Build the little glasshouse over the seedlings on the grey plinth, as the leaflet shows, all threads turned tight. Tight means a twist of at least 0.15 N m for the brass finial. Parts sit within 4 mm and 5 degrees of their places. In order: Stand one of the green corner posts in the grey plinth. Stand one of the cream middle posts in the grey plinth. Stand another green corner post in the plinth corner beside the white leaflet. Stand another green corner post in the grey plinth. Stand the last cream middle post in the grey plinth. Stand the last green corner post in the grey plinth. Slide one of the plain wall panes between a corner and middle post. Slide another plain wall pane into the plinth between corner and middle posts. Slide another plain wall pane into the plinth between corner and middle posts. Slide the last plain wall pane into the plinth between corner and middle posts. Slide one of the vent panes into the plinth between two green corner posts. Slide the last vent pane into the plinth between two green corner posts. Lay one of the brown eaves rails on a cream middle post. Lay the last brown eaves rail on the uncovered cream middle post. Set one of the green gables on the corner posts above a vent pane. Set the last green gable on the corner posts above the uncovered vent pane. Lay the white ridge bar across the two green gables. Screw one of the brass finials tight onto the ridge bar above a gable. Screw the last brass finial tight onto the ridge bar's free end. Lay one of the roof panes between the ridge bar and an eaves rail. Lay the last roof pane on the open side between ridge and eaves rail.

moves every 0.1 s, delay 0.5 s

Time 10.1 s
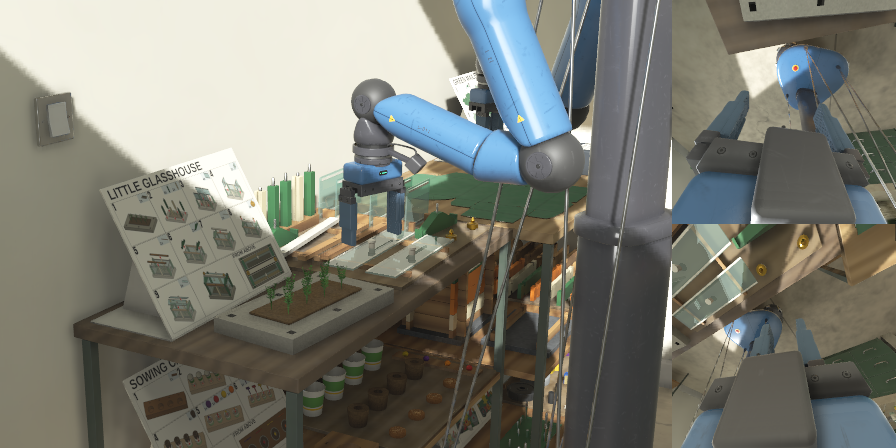C516 R591629839500600500576500565034e616594767 L520636679500600500576500565094e585591634

hold
hold
B500500501
B500497507
B501493517
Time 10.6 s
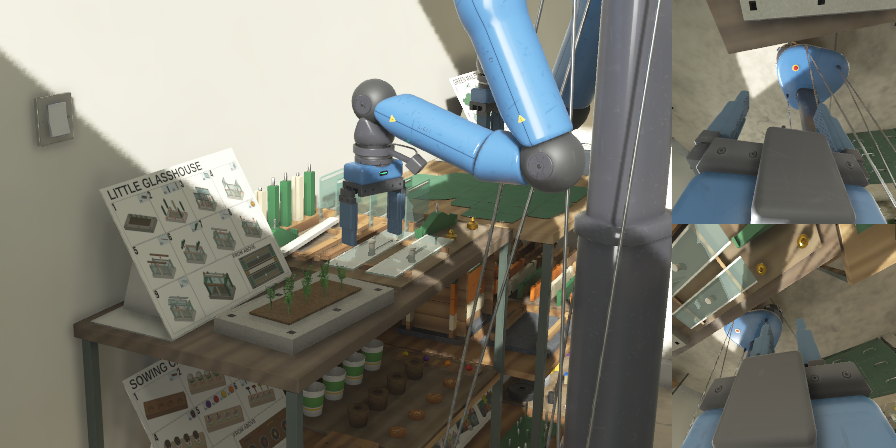C516 R591629838500600500576500565034e617594767 L520636678500600500576500565094e585591634

L501499501 B503489528
B504485538
B504481548
B505477557
B506475564
L500500500 B507473570
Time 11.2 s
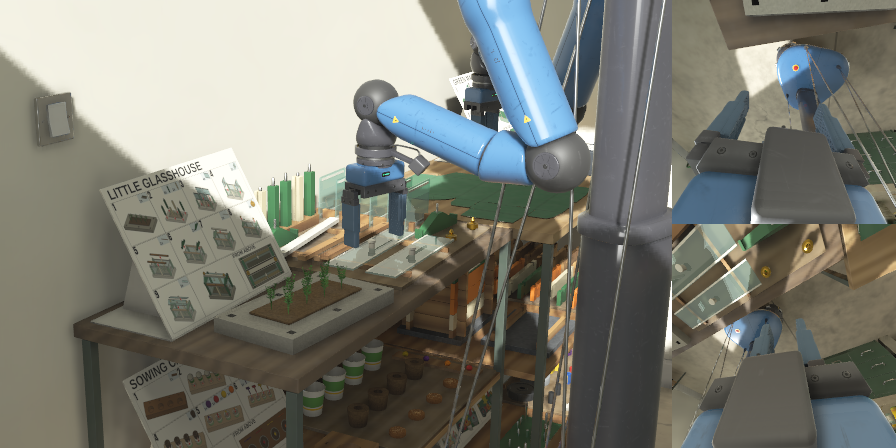C516 R586629839500600500573500568034e615594768 L521636676500600500573500568094e587591635

B507471574
B507470576
B507470576
B508471575
B507472573
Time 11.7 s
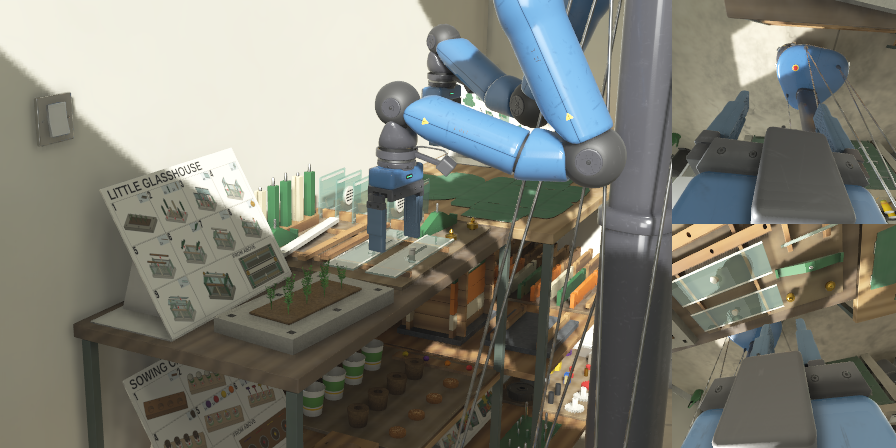C516 R560629843500600500557500582034e604594778 L530636670500600500558500582094e602591642

B506473569
B506476562
B505479554
B504482546
B503486536
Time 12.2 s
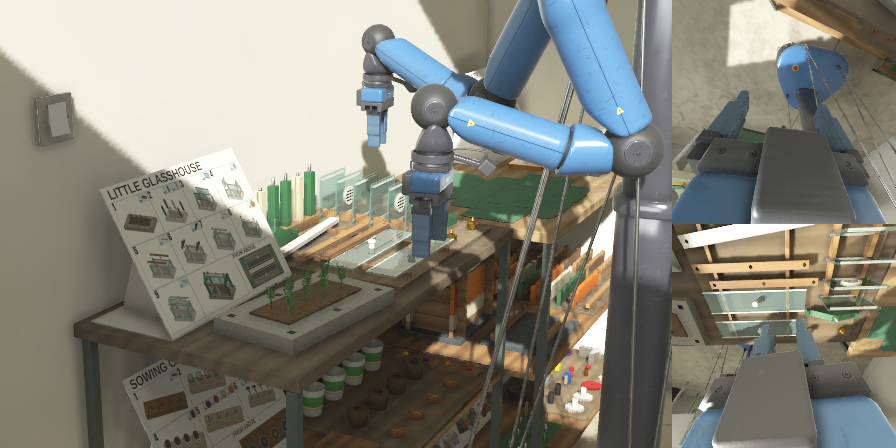C516 R524629839500600500531500595034e584594789 L544636665500600500532500595094e621591659

B502490525
B501495513
hold
hold
hold
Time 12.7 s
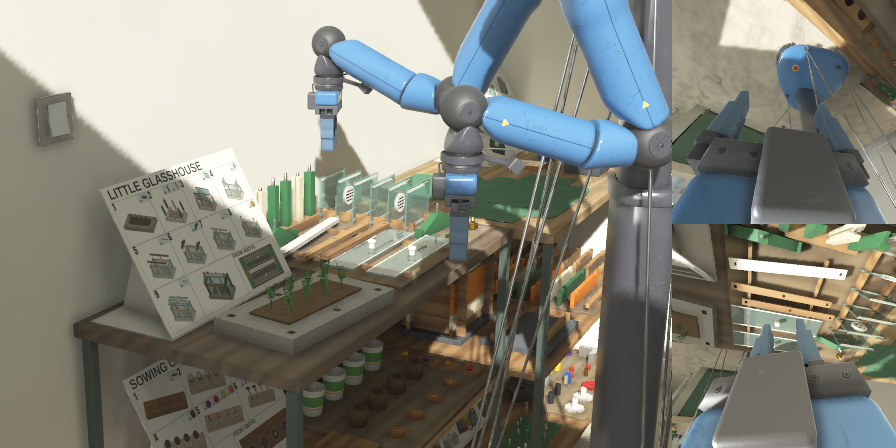C516 R498629829500600500510500599034e567594793 L555636663500600500511500599094e633591674

hold
hold
hold
R500504500e500504500 L500504500e500504500
R500511500e500511500 L500511500e500511500
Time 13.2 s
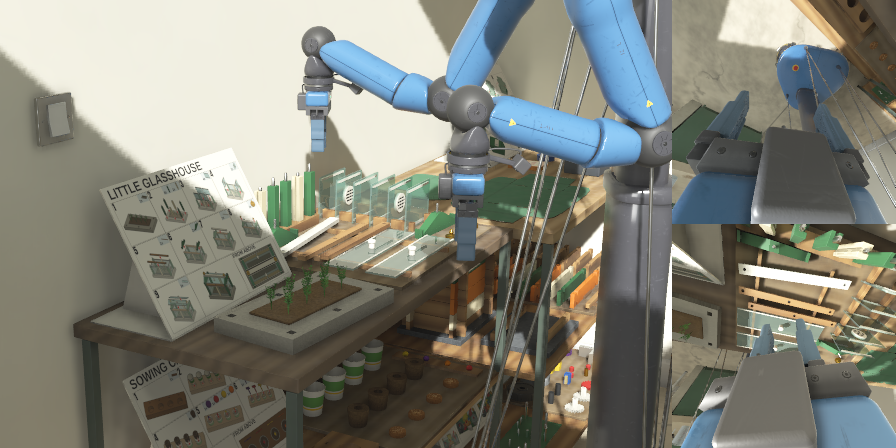C516 R494629826500600500507500600034e563594794 L557636663500600500507500600094e634591678

R500518499e500518500 L500518500e500518500
R500523500e501521500 L500524500e501520500
R500524500e501521500 L500525500e501520501
R500522500e501520500 L500522500e501520500
R500520500e500520500 L500519500e500520500
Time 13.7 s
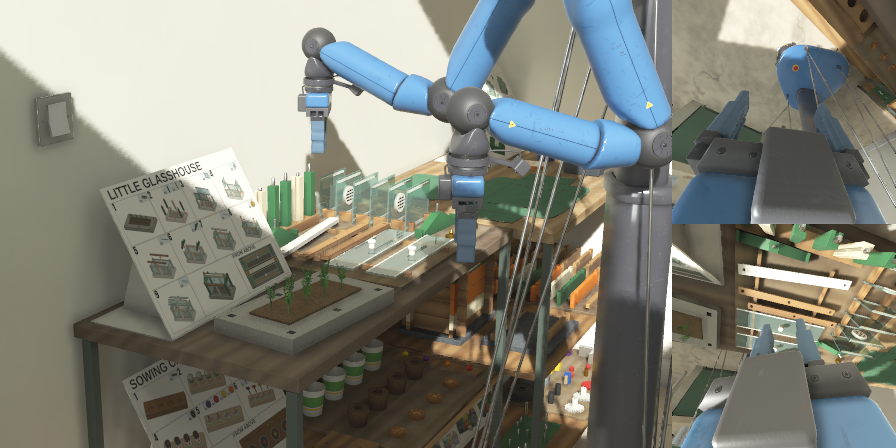C516 R494630827500600500507500600034e563595794 L557637663500600500507500600094e634592678

R500519500e500520500 L501519500e500520500
R500519500e500520500 L500519500e500520500
R500517500e499520500 L500517500e500520500
R500512500e498518501 L500512500e499520500
L500505500
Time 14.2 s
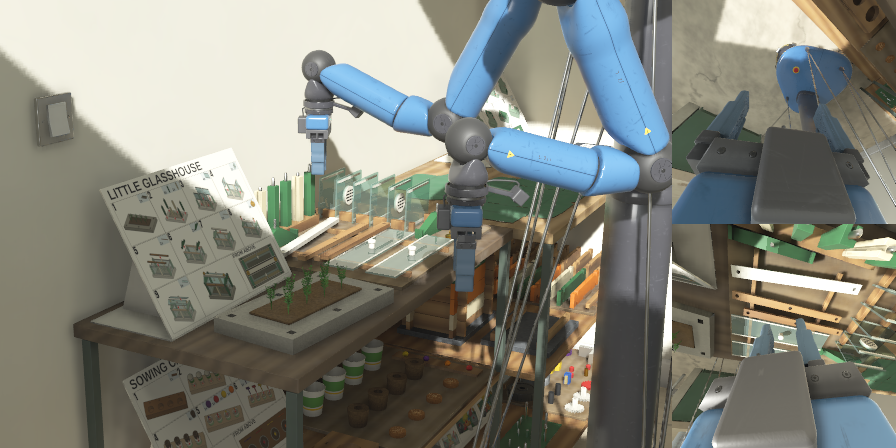C516 R494643826500600500507500600034e564605794 L557650663500600500507500600094e635602678

hold
hold
hold
hold
R499498513500495499500
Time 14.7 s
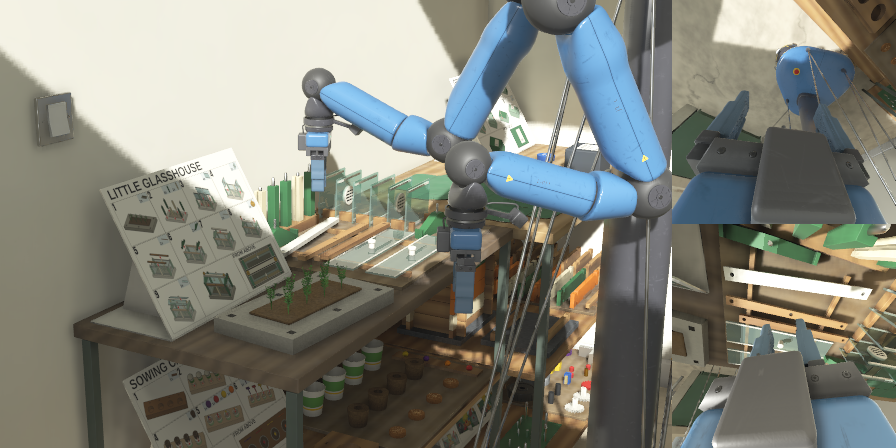C516 R494651826500600500507500600034e563617794 L557658663500600500507500600094e634614678

R497495527500488498500
R495491540501478496500
R495489549502469493500
R495488550503465491500
R495488548504464491500
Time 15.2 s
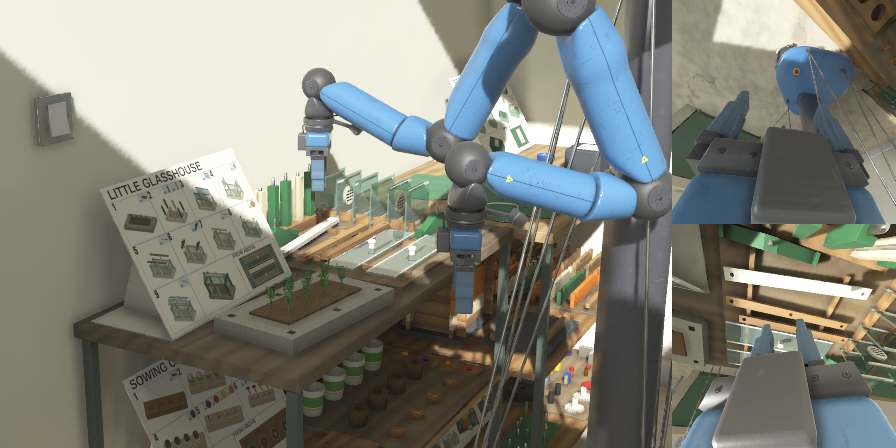C516 R494651827500600500506500600034e563617794 L557658663500600500507500600094e634614678

R494488548505463493500
R494490549505464494500
R494496547506469495500
R494503543505475497500
R496512527504484498500
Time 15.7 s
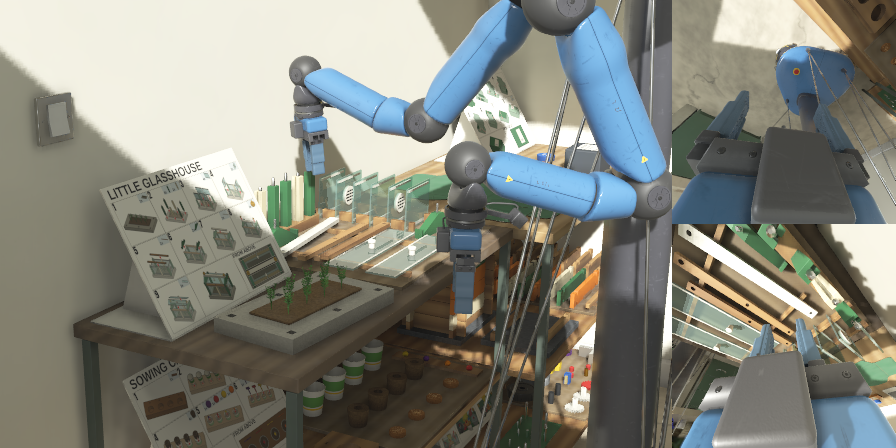C516 R492646851511599505456500590034e552608805 L557658663500600500507500600094e634614678

R498516511503493499500
R499512502
hold
R500500499500500501500
hold
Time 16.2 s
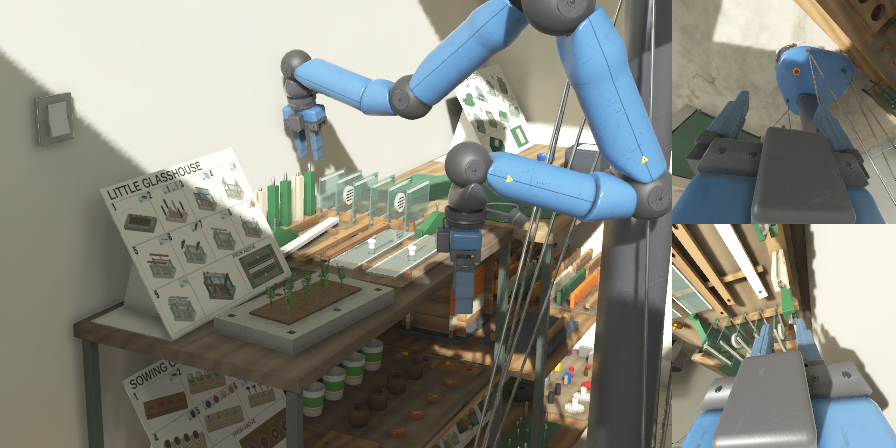C516 R489645876513597521414501552034e545597816 L557658663500600500507500600094e634614678

hold
hold
hold
hold
R499500499
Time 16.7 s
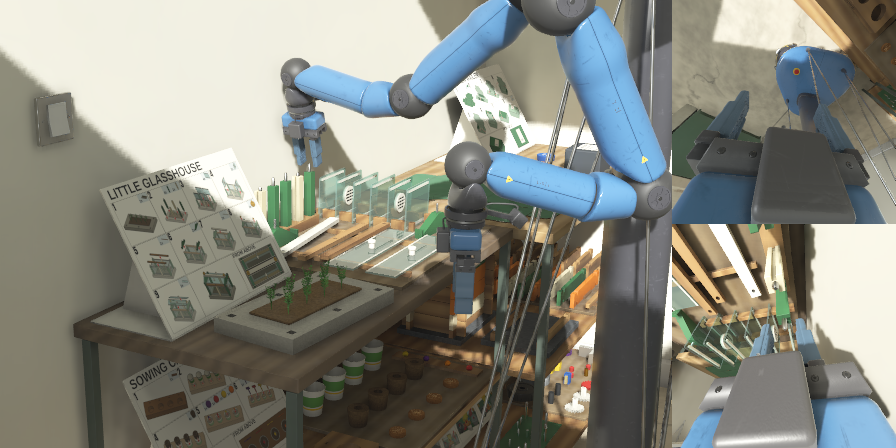C516 R488649877513597523413500548034e545597816 L557658663500600500507500600094e634614678

hold
hold
hold
R500507502
R501514503
R501518502
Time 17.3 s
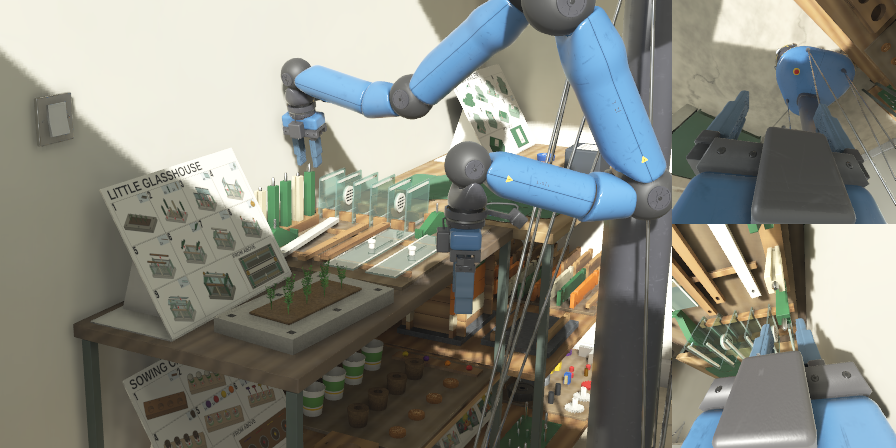C516 R488649877512597523413500549034e545597816 L557658663500600500507500600094e634614678

R500519500
R500514499
R500508499
R500504500
hold
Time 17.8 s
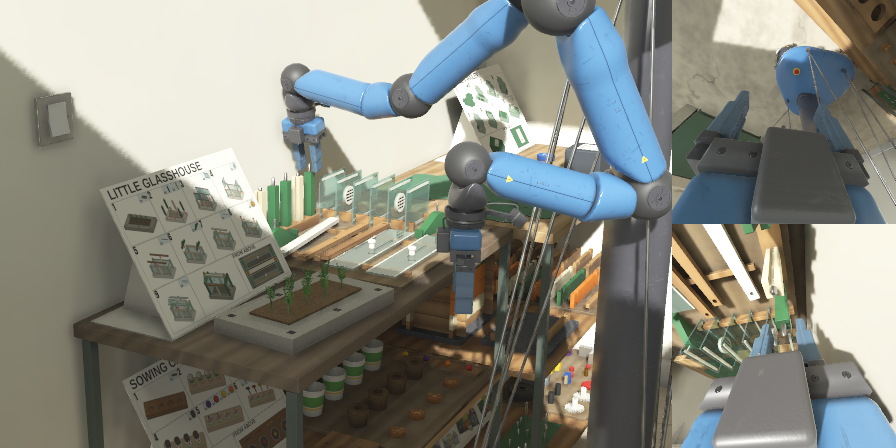C516 R488653877513597523413500549034e545597817 L557658663500600500507500600094e634614678

hold
R500499500500500500466
hold
hold
hold
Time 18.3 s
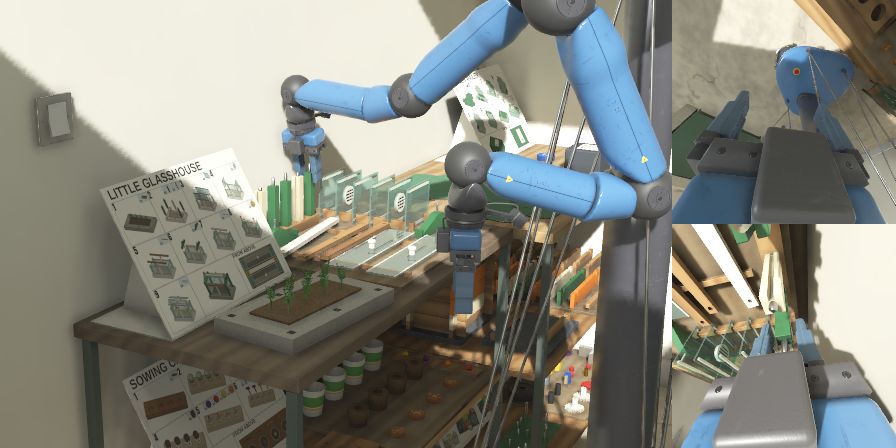C516 R488659877512597523413500549034e545596817 L557658663500600500507500600094e634614678

hold
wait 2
R501495500
R501489500
R500484500
R500481500
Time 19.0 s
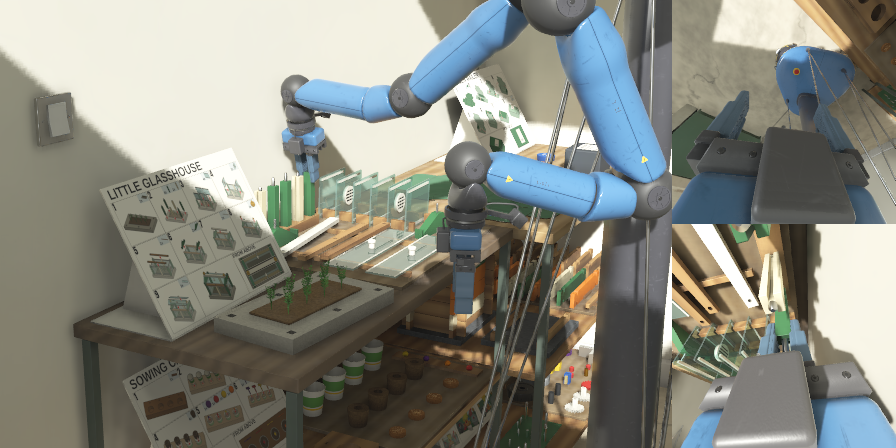C516 R488659877513597523413500549020e545596817 L557658663500600500507500600094e634614678

R500484500
R500491500
R500496500
hold
hold
